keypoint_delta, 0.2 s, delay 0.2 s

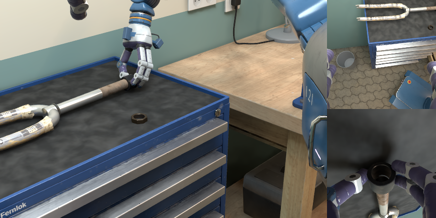R -94 487 1221, -16 87 -48, 68 -25 -69, 31, tips 0 -25 145, 12 22 147, -12 24 146. L -162 140 525, -34 74 58, 84 -4 54, 126, tips 0 75 145, 12 -74 147, -12 -74 147. Camera 1474, -1 42 91, 100 2 0

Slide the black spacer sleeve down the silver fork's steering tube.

R501500501511496490491504510t500516495i500488497m500486496 L500500500
